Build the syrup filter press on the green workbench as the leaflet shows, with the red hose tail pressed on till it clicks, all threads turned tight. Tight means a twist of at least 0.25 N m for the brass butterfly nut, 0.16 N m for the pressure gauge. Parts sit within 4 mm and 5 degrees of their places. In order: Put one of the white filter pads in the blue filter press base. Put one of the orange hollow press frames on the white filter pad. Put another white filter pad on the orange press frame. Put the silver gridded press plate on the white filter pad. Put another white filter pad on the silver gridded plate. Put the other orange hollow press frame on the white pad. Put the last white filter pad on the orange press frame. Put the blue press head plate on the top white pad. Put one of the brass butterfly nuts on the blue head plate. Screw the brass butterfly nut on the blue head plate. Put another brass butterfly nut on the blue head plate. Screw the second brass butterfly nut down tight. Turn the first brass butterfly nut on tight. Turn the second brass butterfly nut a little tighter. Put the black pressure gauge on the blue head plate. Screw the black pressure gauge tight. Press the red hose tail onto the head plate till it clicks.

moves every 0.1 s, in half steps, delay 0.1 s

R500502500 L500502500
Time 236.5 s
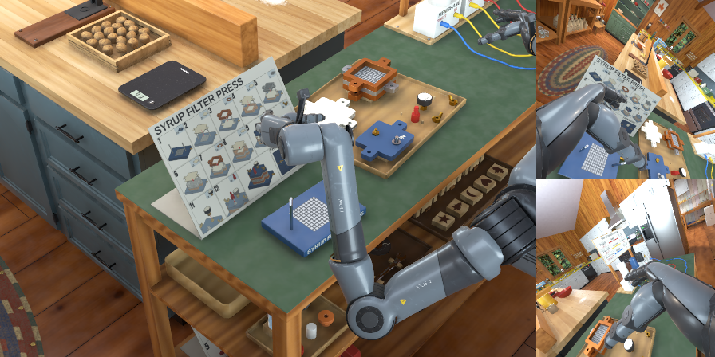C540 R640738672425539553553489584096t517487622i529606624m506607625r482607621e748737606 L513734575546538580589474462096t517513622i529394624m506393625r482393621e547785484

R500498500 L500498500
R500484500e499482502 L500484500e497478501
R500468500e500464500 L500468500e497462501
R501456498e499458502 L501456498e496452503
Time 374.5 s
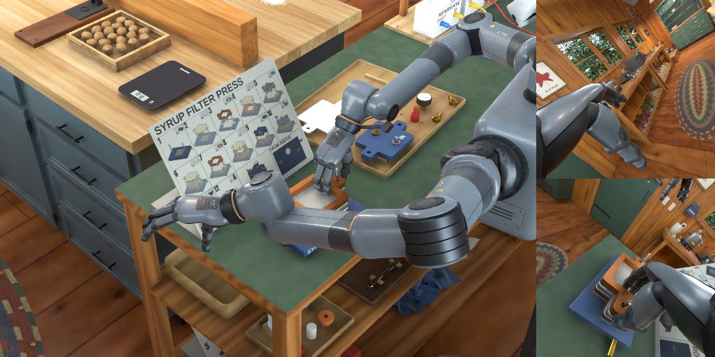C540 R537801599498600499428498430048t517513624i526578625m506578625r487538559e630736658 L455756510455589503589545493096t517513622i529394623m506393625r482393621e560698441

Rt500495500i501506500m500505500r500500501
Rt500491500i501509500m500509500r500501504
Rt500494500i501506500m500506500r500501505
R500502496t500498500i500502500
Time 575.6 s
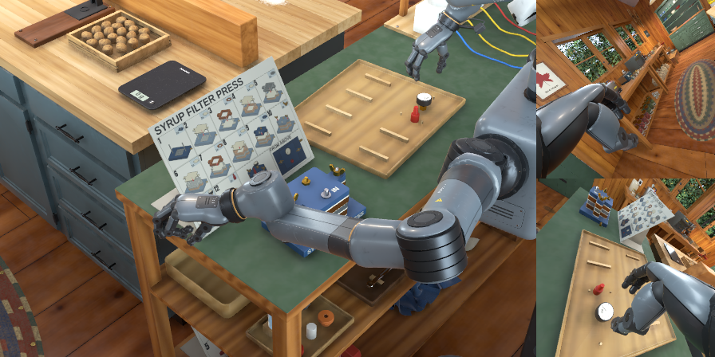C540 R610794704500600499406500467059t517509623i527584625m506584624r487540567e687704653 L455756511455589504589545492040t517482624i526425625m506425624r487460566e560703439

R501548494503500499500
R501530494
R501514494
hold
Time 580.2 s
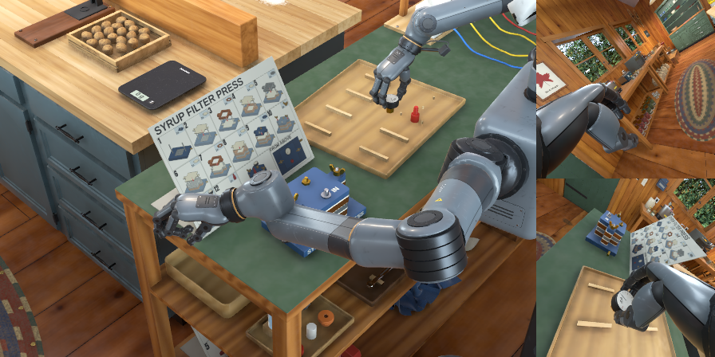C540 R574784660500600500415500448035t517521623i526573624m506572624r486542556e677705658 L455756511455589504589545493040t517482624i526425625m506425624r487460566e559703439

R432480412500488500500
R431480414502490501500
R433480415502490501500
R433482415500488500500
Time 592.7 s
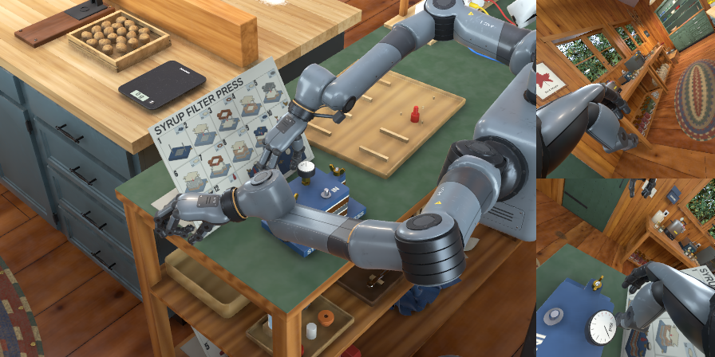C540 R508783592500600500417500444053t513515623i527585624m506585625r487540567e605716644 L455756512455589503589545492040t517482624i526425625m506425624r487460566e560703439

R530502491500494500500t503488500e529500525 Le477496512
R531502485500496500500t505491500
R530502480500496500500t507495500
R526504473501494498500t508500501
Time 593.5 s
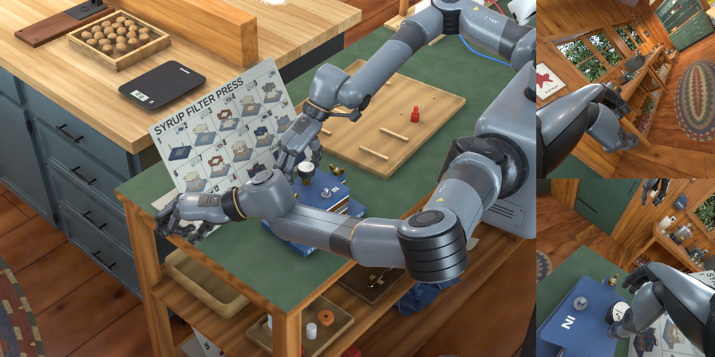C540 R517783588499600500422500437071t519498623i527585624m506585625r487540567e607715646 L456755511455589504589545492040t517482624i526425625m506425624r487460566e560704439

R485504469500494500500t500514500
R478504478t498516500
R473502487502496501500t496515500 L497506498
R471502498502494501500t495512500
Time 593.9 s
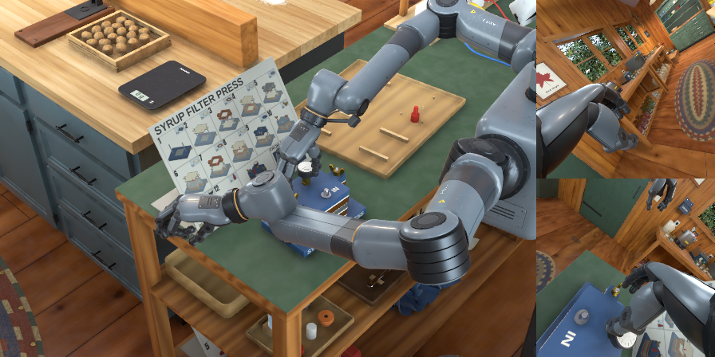C540 R513783582500600500425500434058t525511623i527585624m506585625r487540567e603716643 L456756510455589504589546493040t517482624i526425625m506425624r487460566e560704438

R473504508500492500500t493506500
R481504514500494500500t491501500 L497502501
R489504519500494500500t492497500 L499502502
R496504523500494500500t493493500
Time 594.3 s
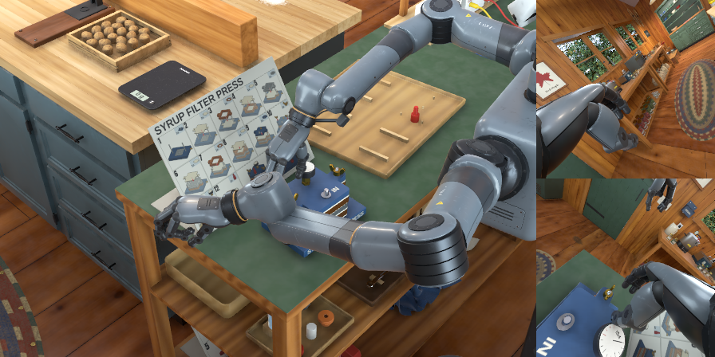C540 R509783583500600500427500431049t519520623i527585624m506585625r487540567e601718641 L455756511455589504589545493040t517482624i526425625m506425624r487460566e560704439

R504504523500494500500t495490500 L500502500
R510504524500496500500t497488500
R520506518500496500500t499486500e525504525
R527504508501494498500t502486500
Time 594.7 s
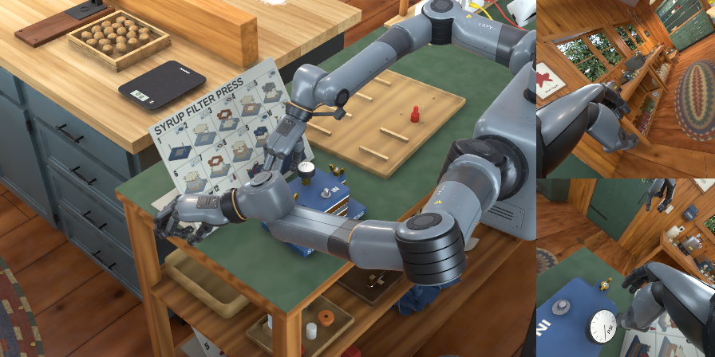C540 R509783590499600500431499428054t511514623i527585624m506585625r487540567e604718643 L455756512455589504589545492040t517482624i526425625m506425624r487460566e560703439

R529502498501494498500t504488500 L503502490
R529502489500494500500t506492500
R528502483500496500500t507497500
R526502478501496498500t507501501
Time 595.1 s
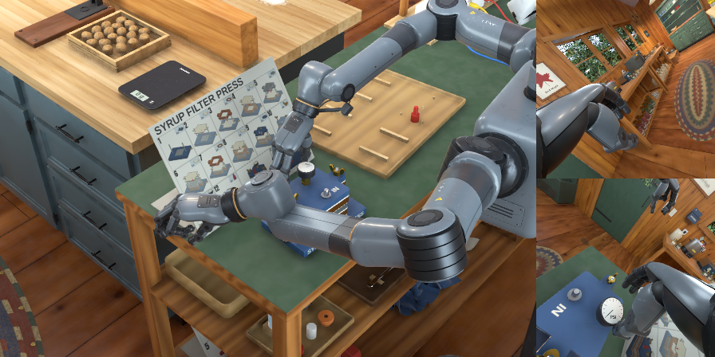C540 R515783591499600500434499425068t513501623i527585624m506585625r487540567e607718646 L455756511455589504589545492040t517482624i526425625m506425624r487460566e560703439

R519502469501496498500t507503501 L498502495
R513502464500494500500t506506501 L499502493
R505502462500494500500t504509501
R495502463500496500500t502512501
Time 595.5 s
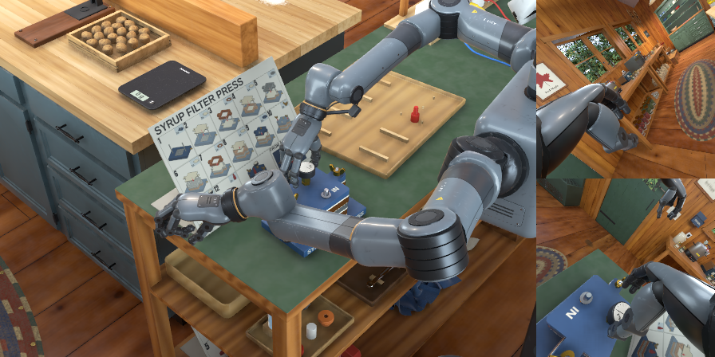C540 R518783586499600500437500422070t520498623i527585624m506585625r487540567e607718646 L456755511455589504589546492040t517482624i526425625m506425624r487460566e560703439

R484502466500496500500t499514501
R478502474500494500500t497516500
R473502487502494501500t495515500 L494506499
R470504497502494501500t494510499
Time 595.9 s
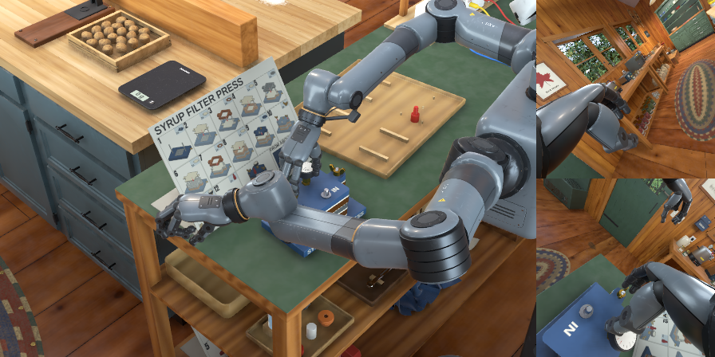C540 R515783580500600500440500420056t525512624i527585624m506585625r487540567e602719642 L456755510455589504589546493040t517482624i526425625m506425624r487460566e560703438

R472504505500494500500t492504500
R479504513500494500500t491499500
R487504520500494500500t491496500 L501502503
R495504525500494500500t493493500
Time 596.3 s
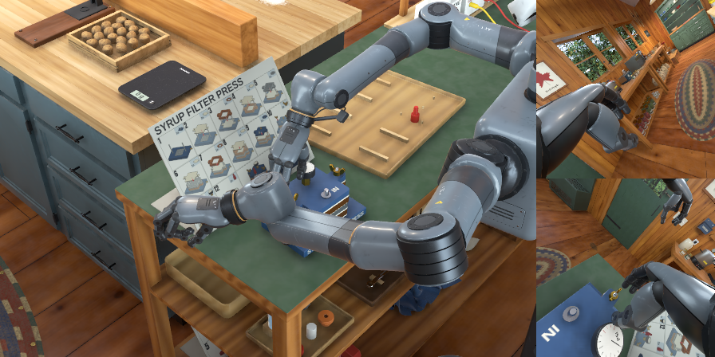C540 R510783582500600500443500418049t516519623i527585624m506585625r487540567e600721640 L455756511455589504589545493040t517482624i526425625m506425624r487460566e559703439

R503504524500494500500t496490500
R510504524500494500500t498488500e519504520
R516504520500496500500t501486500
R524504514500496500500t503486500
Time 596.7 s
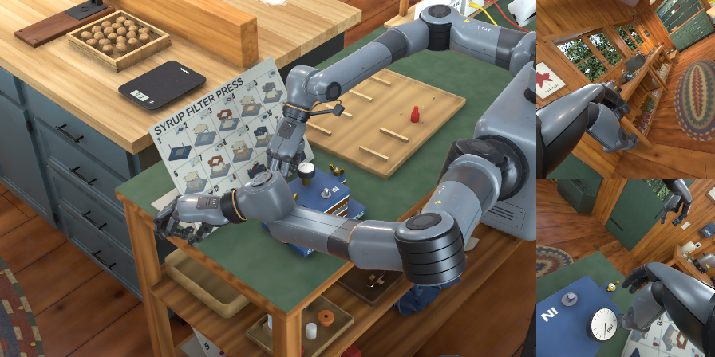C540 R510783588499600500446500416054t511515623i527585624m506585625r487540567e602721642 L455756511455589504589545493040t517482624i526425625m506425624r487460566e559703439

R521502503500496500500t505489500 L502500492
R511500492t507493500
R502500488503500499500t506498501 L500504488
Rt505501501
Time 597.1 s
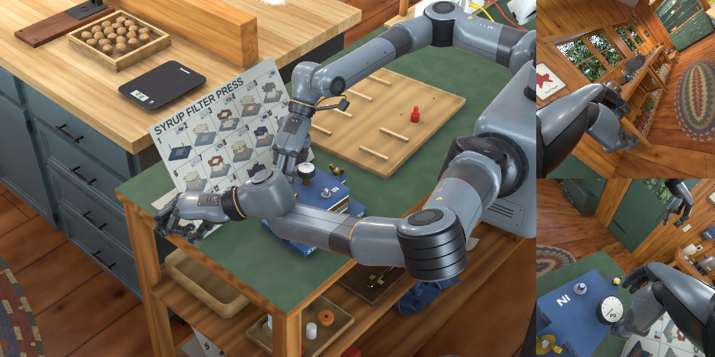C540 R513784590499600500448500415068t514501623i527585624m506585625r487540567e604721643 L455756511455589504589545492040t517482624i526425625m506425624r487460566e560703439

R500502491t505504501 L498504495
R501502503500498500500t505507501 L500502496
R497502517500496500500t504509501
R506500517500496500500t503509501 L500502496
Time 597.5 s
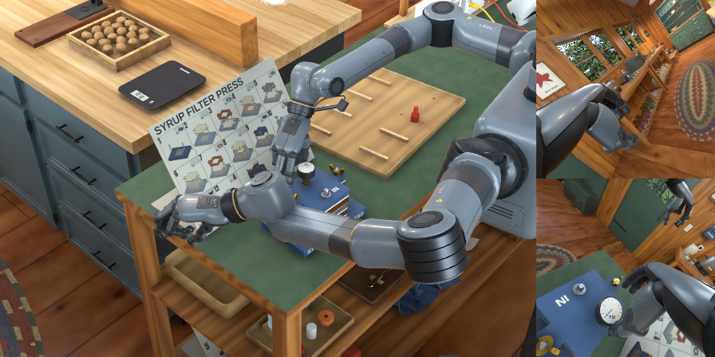C540 R513784591499600500449500414066t518503623i527585624m506585625r487540567e603722643 L455756511455589504589545492040t517482624i526425625m506425624r487460566e560703439

R522500505500496500500t499505500
R532504500t498502500
R536508497501500498500
R525506496t498499500
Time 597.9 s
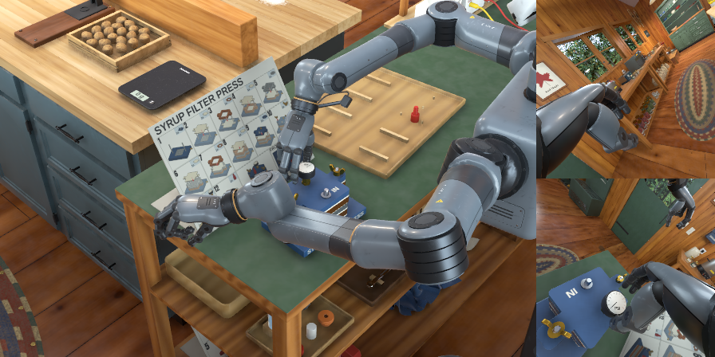C540 R518784593499600500451500413059t518509624i527585624m506585625r487540567e608722647 L455756511455589504589545493040t517482624i526425625m506425624r487460566e560703438

R510504494
hold
R500502496
Ri500498501m500499500
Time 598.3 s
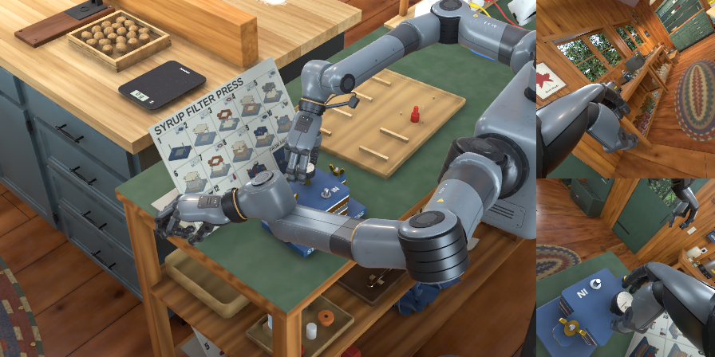C540 R520785593500600500451500413060t517509624i527585624m506585625r487540567e609722648 L455756511455589504589545493040t517482624i526425625m506425624r487460566e560703439

R501500498t500505500i499493501m500493500
R502500501t500511500i499488500m500488500
Ri499489500m500488500
Rt500510500i499488500m500488500
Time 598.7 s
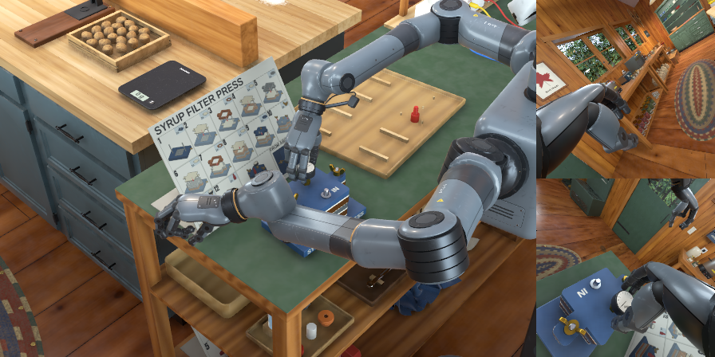C540 R520784594500600500451500413045t517515624i526576625m506577625r487540567e609722648 L456756511455589504589545492040t517482624i526425625m506425624r487460566e560703439

Rt500510500i500499500m500489500
Rt500500499i500497499m500498499
Rt501514497i499492498m500494497r500500498
R503504499500510500500t502523494i499487497m500490495r500500497
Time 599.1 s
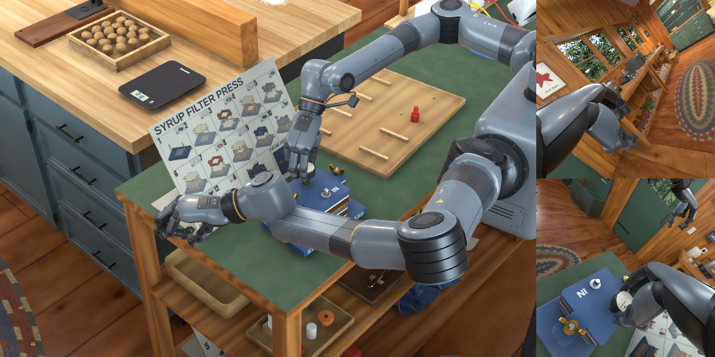C540 R520784593500600500451500413037t517519624i526573625m506572625r487540566e609722648 L455756511455589504589545493040t517482624i526425625m506425624r487460566e560703439

R501502498500526500500t502525494i499486497m500488496e523486517
R502502497501534498500t503527492i499485496m500487495r500500497
R502502497503536499500t504529491i499483496m500485495r500500497
R502502497502538501500t504530491
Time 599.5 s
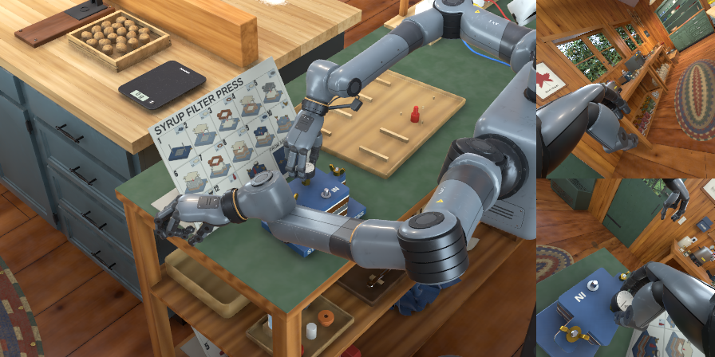C540 R520784593500600500433500426035t516521623i526572625m506572624r487540563e611717649 L455756511455589504589545493040t517482624i526425625m506425624r487460566e560704438

R502502497500538500500r500500497
R502502497500536500500
R503502495502536501500
R503502495502536501500i499482495m500485494r500501497
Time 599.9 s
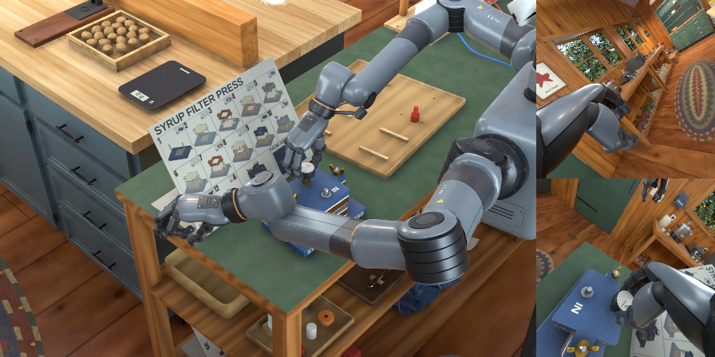C540 R520784593500600500415500448035t516521623i526572625m506572625r487540560e613715650 L455756511455589504589545493040t517482624i526425625m506425624r487460566e560704439

R501502494500536500500
R501502494501536498500
R501502494501534498500e515506510
R501502494500534500500t505529491r500501499
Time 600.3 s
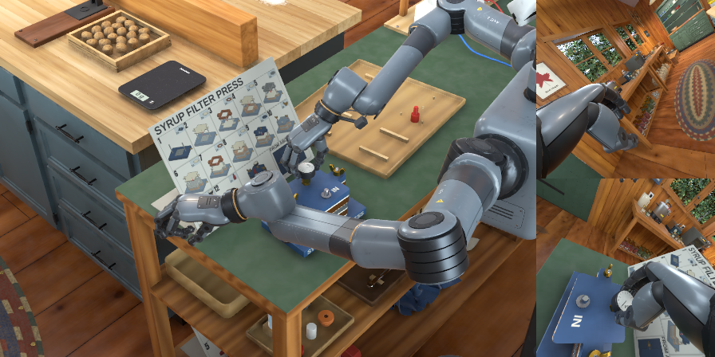C540 R520784593500600500405500470034t516521623i526572625m506571624r487541557e613717650 L455756511455589504589545492040t517482624i526425625m506425624r487460566e560703439

R501500494500536500500
R501500494500536500500
R501500494502536501500
R502500492502536501500e505504503
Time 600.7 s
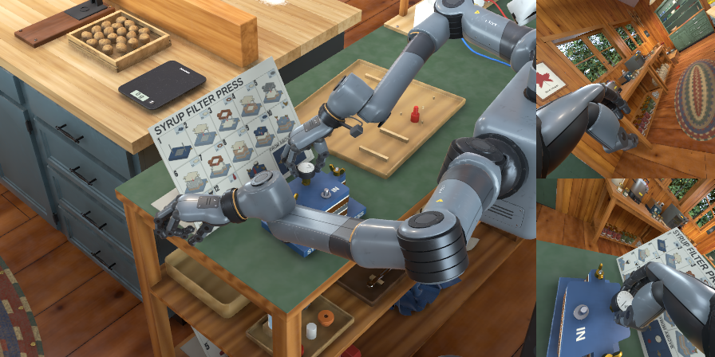C540 R520784593500600500400500497035t516521623i526572625m506571624r487542556e611720649 L455756511455589504589545492040t517482624i526425625m506425624r487460566e560703439

R500500491500534500500e503500499
R500500491500534500500
R500500491500536500500
R500500491500536500500
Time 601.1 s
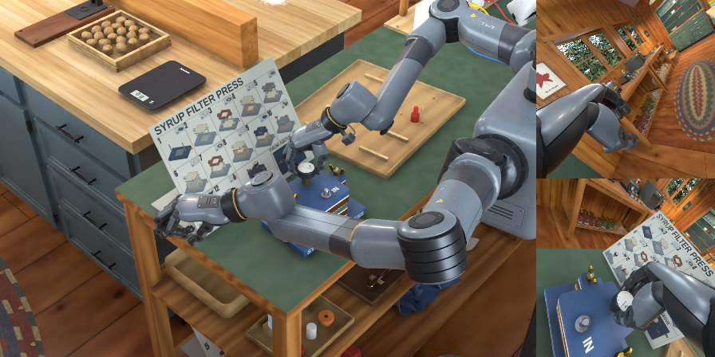C540 R520785593499600500403499524035t516521623i526572625m506571624r486542556e607721646 L455756511455589504589545492040t517482624i526425625m506425624r487460566e560704439

R500500491501534498500
R499500493501534498500
R499500493502536501500
R499500493502536501500t508530491i499483496r500501500e493500496
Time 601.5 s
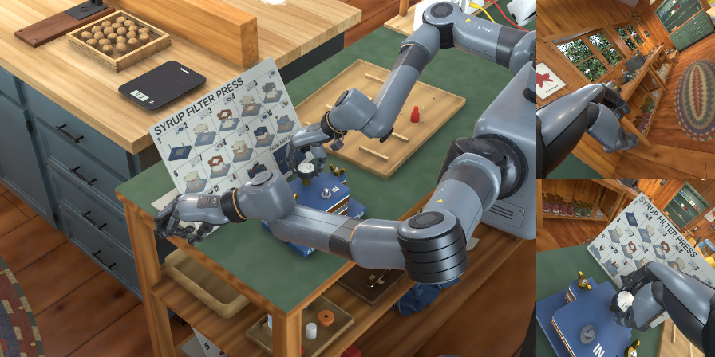C540 R520785593500600500413500549034t514521623i526572625m506572624r486542556e603723642 L455756511455589504589545492040t517482624i526425625m506425624r487460566e560704438

R499500493501536498500 Le473492515
R499500493501526498500
hold
R499500493500504500500
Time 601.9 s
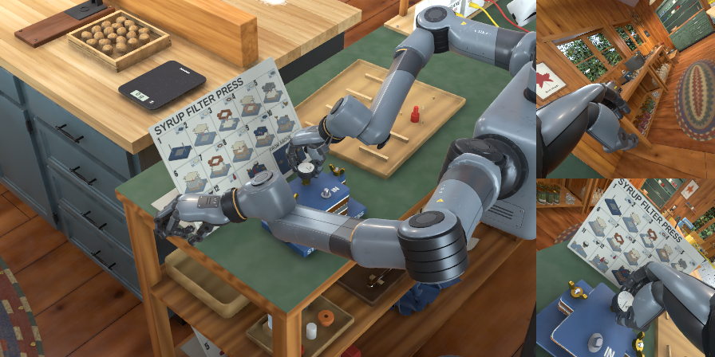C540 R520785593500600501425499566034t513521623i526572625m506572624r486543556e599722639 L455756511455589504589545492040t517482624i526425625m506425624r487460566e560703439

hold
Rt510530491
R499500493500506500500
R499500493500514500500
